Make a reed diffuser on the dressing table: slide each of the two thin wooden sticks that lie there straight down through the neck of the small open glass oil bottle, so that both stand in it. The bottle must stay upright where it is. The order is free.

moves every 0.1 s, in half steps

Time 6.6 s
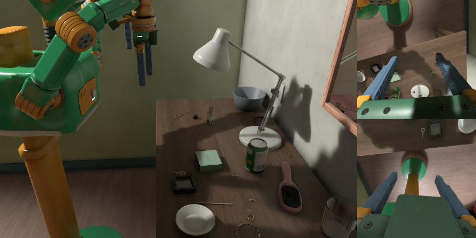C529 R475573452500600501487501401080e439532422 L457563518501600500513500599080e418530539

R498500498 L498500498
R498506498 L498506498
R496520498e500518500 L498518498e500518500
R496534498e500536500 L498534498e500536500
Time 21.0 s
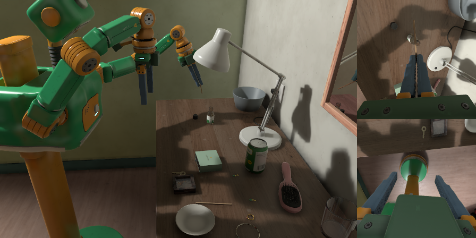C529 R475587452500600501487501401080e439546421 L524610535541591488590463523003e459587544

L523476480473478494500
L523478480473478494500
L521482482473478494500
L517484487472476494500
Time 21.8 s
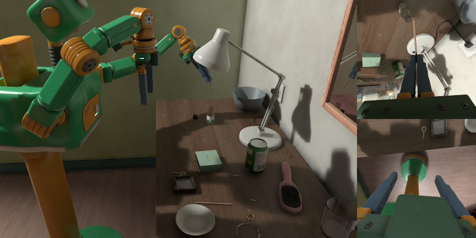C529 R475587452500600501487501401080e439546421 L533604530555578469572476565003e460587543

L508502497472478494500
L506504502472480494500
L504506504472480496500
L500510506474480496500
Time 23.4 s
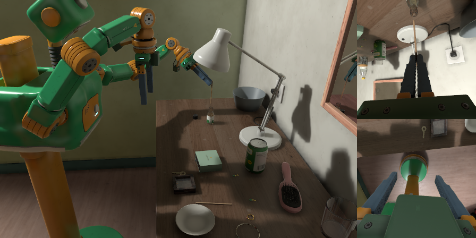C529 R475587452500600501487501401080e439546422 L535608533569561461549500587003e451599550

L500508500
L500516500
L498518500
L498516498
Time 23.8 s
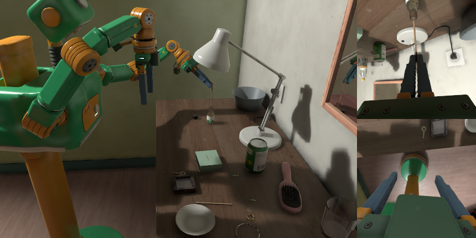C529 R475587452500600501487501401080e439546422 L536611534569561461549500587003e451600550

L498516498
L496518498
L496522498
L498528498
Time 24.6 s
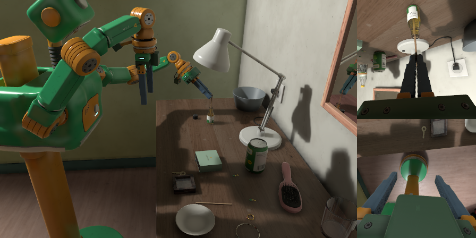C529 R475587452500600501487501401080e439546422 L536625533567564462549500587003e448605551

L498528498502500504500
L496518498502500504533
L496510498
L498502498500500500500
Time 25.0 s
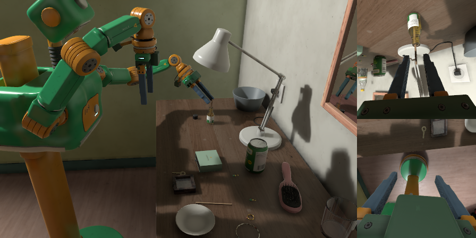C529 R475587452500600501487501401080e439546422 L536629533566565463550500587035e448606550

hold
hold
hold
hold
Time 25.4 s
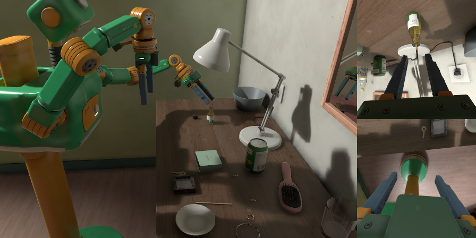C529 R475587452500600501487501401080e439546422 L536628533566565462550500587036e449606550

hold
hold
hold
hold
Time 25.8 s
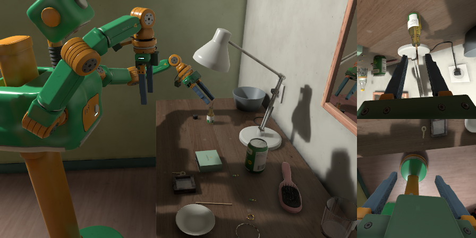C529 R475587452500600501487501401080e439546422 L536628533566565462550500587036e449606550

R495500480 L480484495
R491500459e501500458 L463472491504504498500
R487500437e496500440 L456470475511512491500
R486500419e487498435 L457476463519520485500
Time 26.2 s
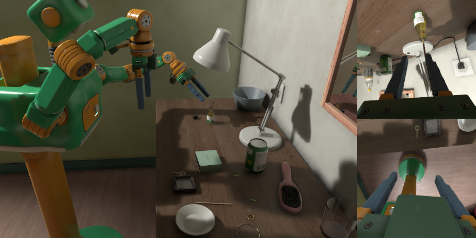C529 R474587442500600501486501401080e438546413 L529623530567565463554492584036e443605554

R486500413e481500437 L463484459523524484500
R486500417e480502443 L471490460523526484486
R488500423 L475492460523526482500
R489500431498500502500 L475494458523526482500
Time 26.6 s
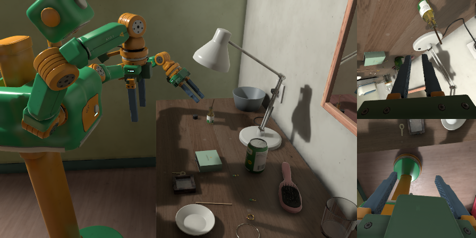C529 R471588425500600502487502401080e433546398 L523621521568563463566469569022e438603557

R490500445 L477494456523526482500
R493500460 L478494451523526482500
R494498476 L478496447523524482500
L478498445523524482500
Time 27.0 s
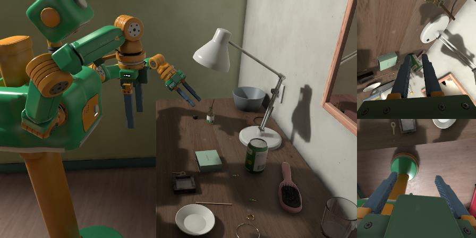C529 R470587417500600501486501401080e431548393 L519620510570561462571449548022e437602558

R498500498 L480498443523526482500
L482498441521526482500
L483498437521526482500
L483498435523526482500
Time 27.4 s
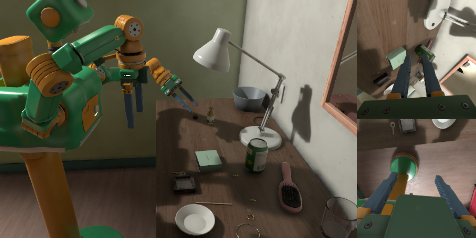C529 R470588418500600501486501401080e431548393 L516620499570559459571435527022e441606555

L485500433525524482500
L487502433523524482500
L489502433523524482500
L491502430523526482500
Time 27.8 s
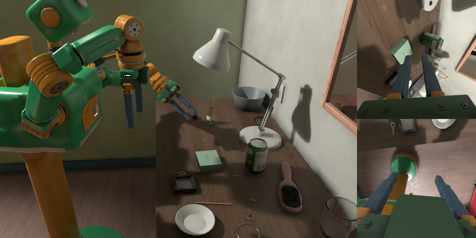C529 R470588417500600501486501401080e431548393 L514621482570557457563422498022e449611548

L493504428523526482500
L495506430523524482500
L497506428523524482500
L497506430523524482500
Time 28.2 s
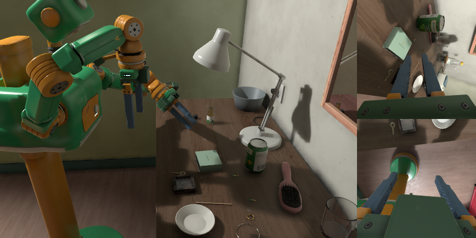C529 R470588417500600501486501401080e431548393 L514622466569556455549418472022e458614537

L499508430523524482500
L501510430523524482500e527494452
L503510430523524482500
L503510434521524482500
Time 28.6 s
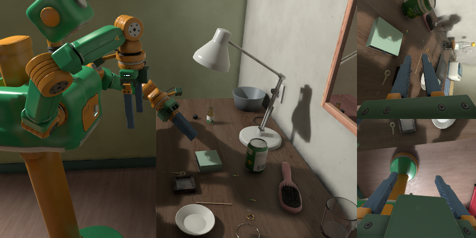C529 R470588417500600501486501401080e431548393 L515624452568556453534419452022e464613525

L505512433521526484500
L505514433523526484500
L506514437523524482500
L508514439523524480500
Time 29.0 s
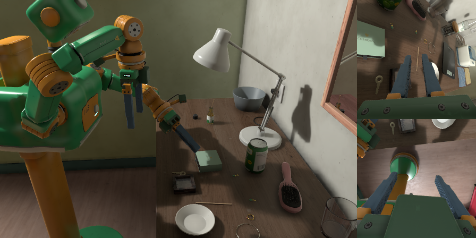C529 R470588417500600501486501401080e431548393 L517628436566556451510428431022e468611513

L508516441523524482500
R498500502 L506516443521524482500
L506518447521524482500
L506520449523524482500
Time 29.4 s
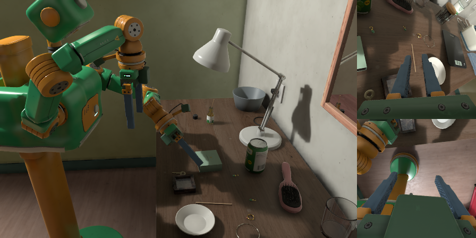C529 R470588417500600501486501401080e431548393 L519631422565557449487442419022e469608503

L507518451523524482500
L505518456521524484500
L503520462521524484500
L502522466523524482500
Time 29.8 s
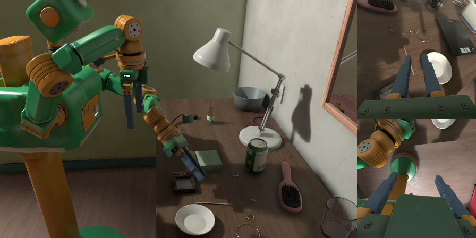C529 R470588417500600501486501401080e431548393 L520636412562558448465461415022e468605493

L502522470523522482500
L500522474521522484500
L498524478521524484500
L499524484523524484500
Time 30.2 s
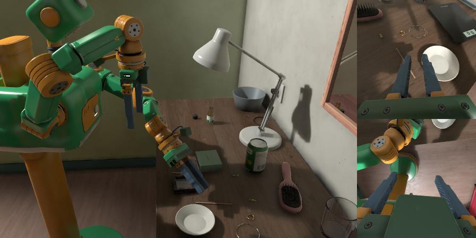C529 R470588417500600501486501401080e431548393 L520641406560560447446482418022e466603486

L497522488521522484500
L497520492517518485500
L498516498513514489500
L496510502510510493500
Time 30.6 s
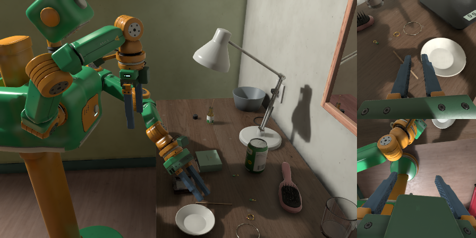C529 R470588417500600501486501401080e431548393 L520645404559561447434498425022e464603482

L496504502506506496500
hold
hold
hold
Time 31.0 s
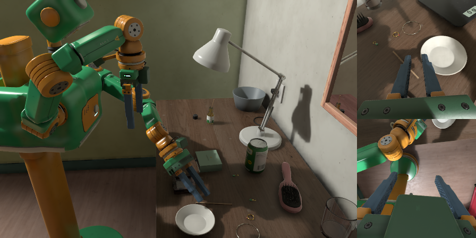C529 R470588417500600501486501401080e431548393 L520645404559561447433500426022e464603482

hold
L496500506
R496500504 L497500508
hold
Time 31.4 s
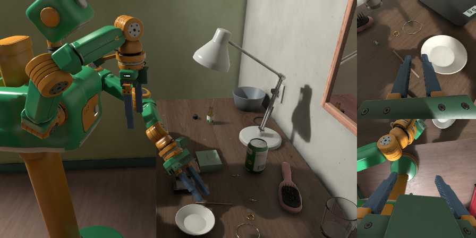C529 R470588417500600501486501401080e431548393 L520646404559561447433500426022e464603482

hold
hold
hold
L500500506500498500500
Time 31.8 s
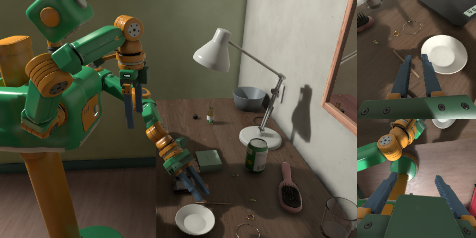C529 R470588417500600501486501401080e431548393 L520646404559561447433500426022e464603482

L503502510500496500500
L505504512500496500500
L505506510500496500500
L505506510500494500500
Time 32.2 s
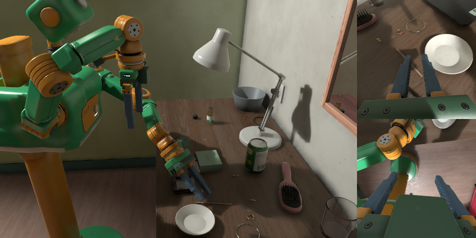C529 R470588417500600501486501401080e431548393 L522647406561561449436500423022e464603483

L503506510
L501508508500496500500
L500508506500496500500
L500508506500496500500
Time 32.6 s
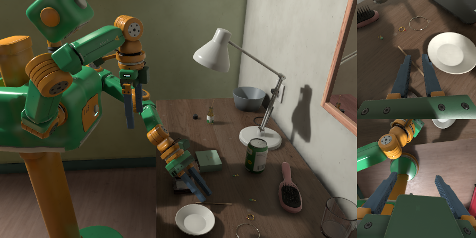C529 R470588417500600501486501401080e431548393 L522649407562561451438500421022e463604482

L500510506500496500500
L498510506500496500500
L498510504
L498510504500498500500
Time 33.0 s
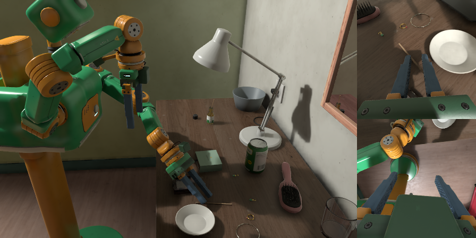C529 R470588417500600501486501401080e431548393 L523651408563561453440500420022e463605481

L498508504498496500500
L498508504
L498510504500498500500
L498510502
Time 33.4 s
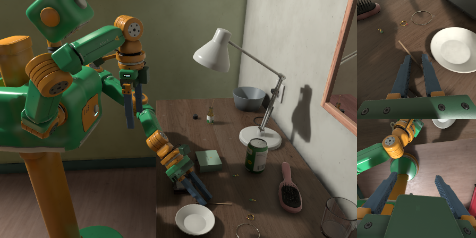C529 R470588417500600501486501401080e431548393 L523653408564561454442500419022e462607480

L498510502
L496510502
L496508504
L498498502
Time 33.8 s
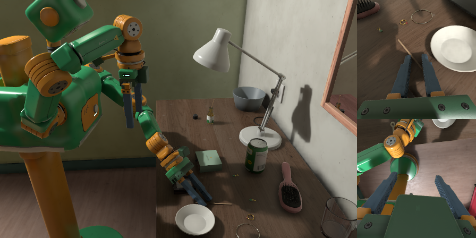C529 R470588418500600501486501401080e431548393 L523655408565560454442500418022e461608479

hold
hold
L496498504
hold
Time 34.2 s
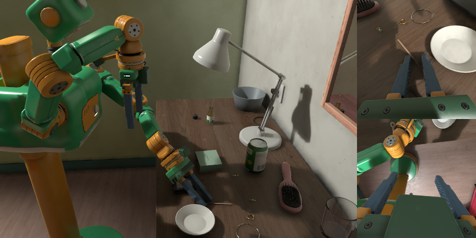C529 R470588417500600501486501401080e431548393 L523655408564561454442500419022e461607480

hold
L499500520500500500494
L502500534
L507500538
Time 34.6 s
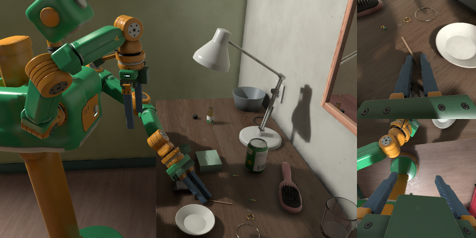C529 R470588417500600501486501401080e431548393 L524655412564561454442500419016e463608484

L509500537
L513500535
L514500531500500500484
L510500521
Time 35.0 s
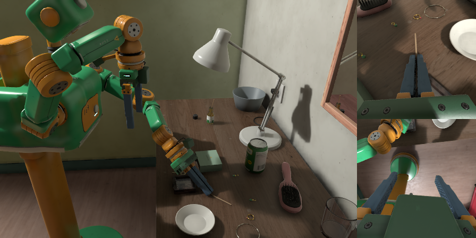C529 R470588417500600501486501401080e431548393 L527655419564561453442500419003e466608492

L503496508
L498478502
L496460500
L496470502
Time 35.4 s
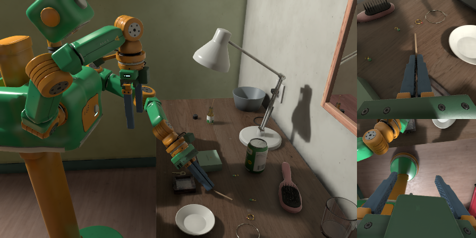C529 R470588417500600501486501401080e431548393 L527649419564561454442500419003e467606493

hold
L500498502500500500500
hold
hold
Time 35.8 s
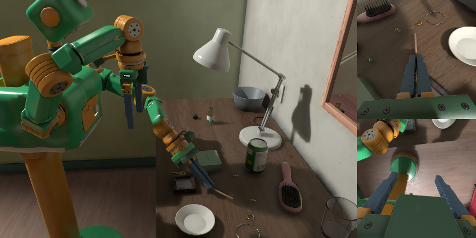C529 R470588417500600501486501401080e431548393 L527649419564561454442500419003e468605493

hold
L492490503494492502500
L488482505488484507500
L483474511483480511500
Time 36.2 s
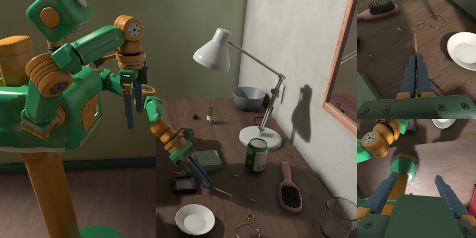C529 R470588417500600501486501401080e431548393 L525646420566561455449493415003e468605493

L479468518479476514500
L478466528477474516500
L476466536477472516500
L475466544477472516500
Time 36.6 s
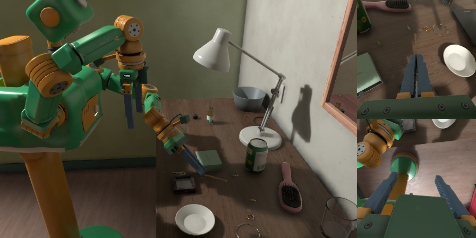C529 R470588417500600501486501401080e431548393 L521640425567561458466475410003e469606500

L476464552479472516500e505498540
L476466558479474516500e505494542
L474466562479474516500
L475466566477472516500
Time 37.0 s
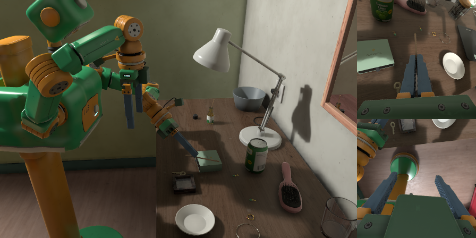C529 R470588417500600501486501401080e431548393 L516632437569561461487457411003e470606510

L477466570477472516500
L479468574479472516500
L481468576481472515500
L481468576479472516500
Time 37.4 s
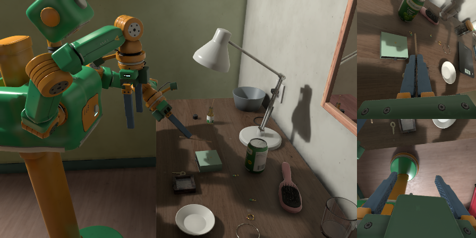C529 R470588418500600501486501401080e431548393 L510623455570562464514440421003e468606521

L483470575479472516500
L488472579479472516500
L490472579479472516500
L493474577479472516500
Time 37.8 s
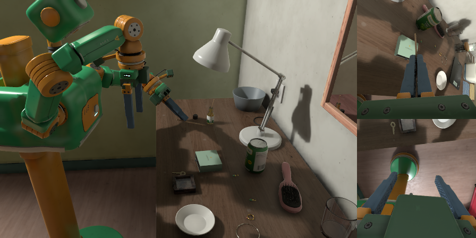C529 R470588418500600501486501401080e431548393 L508617470570564467533431436003e464605532

L497476576479472516500
L501476576479472516500e471482548
L503476574479472516500
L507478570479472516500
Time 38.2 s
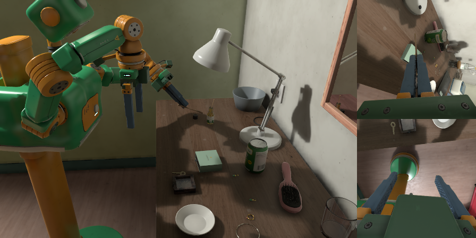C529 R470588418500600501486501401080e431548393 L508611488568567471555427460003e458602543

L511482569479472516500
L515482567479472516500
L517484563479472516500
L518486559479472514500
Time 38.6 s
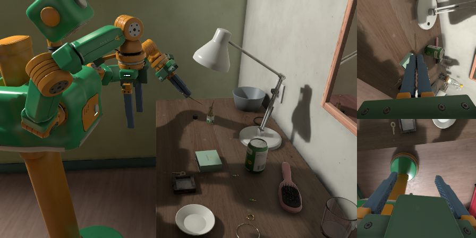C529 R470588418500600501486501401080e431548393 L511607503566570473569429485003e452600550

L522488557479472514500
L524490554477470514500
L526492550479470514500
L527492546479472514500
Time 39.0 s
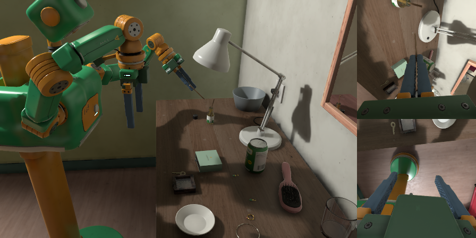C529 R470588418500600501486501401080e431548393 L516605513564573474576436509003e450598551

L529494542479472514500
L529498540479472514500
L527500536479472514500
L526502532479472514500
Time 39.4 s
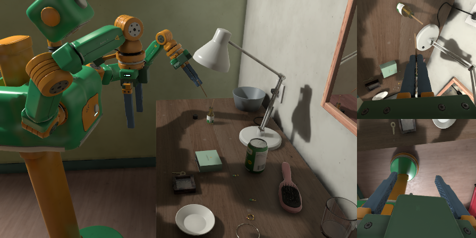C529 R470588418500600501486501401080e431548393 L523605523560575474578451538003e453597549

L526504530479472514500
L524506526479472514500
L524508522479472514500
L521512519479472514500
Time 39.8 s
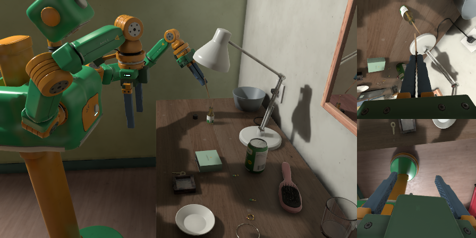C529 R470588418500600501486501401080e431548393 L528607529557577472573468560003e456595546

L517514519479470514500
L513514517479472514500
L511516513479472514500
L509518511481474511500
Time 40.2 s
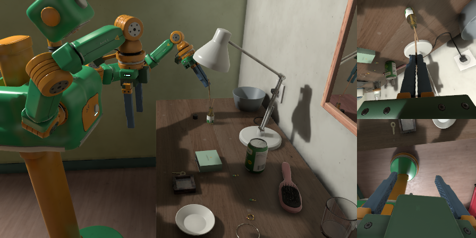C529 R470588418500600501486501401080e431548393 L532611532554579471560488579003e459594544

L507516512483476511500
L505514508485480509500
L502510504488486507500
L500506502
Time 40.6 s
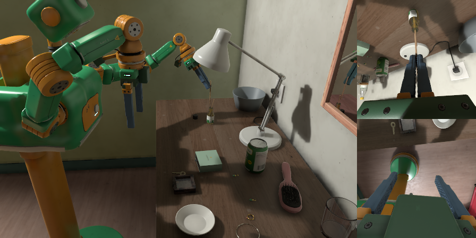C529 R470588418500600501486501401080e431548393 L533614534553579469550500586003e459594543

hold
hold
hold
hold
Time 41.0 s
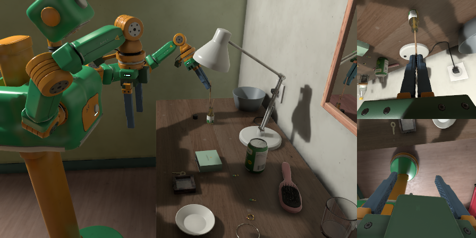C529 R470588418500600501486501401080e431548393 L533614534553579469550500586003e459594543

hold
L498498494
hold
hold
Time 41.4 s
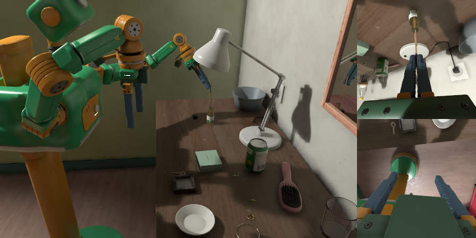C529 R470588418500600501486501401080e431548393 L533614534553579469550500586003e460594543

hold
hold
L498500498
L502504498498498502500
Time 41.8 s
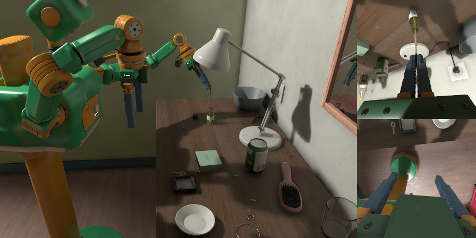C529 R470588418500600501486501401080e431548393 L534614534553579469550500587003e460594543

L504506498
L502508498498500500500
L500508498498500500500
L500508498
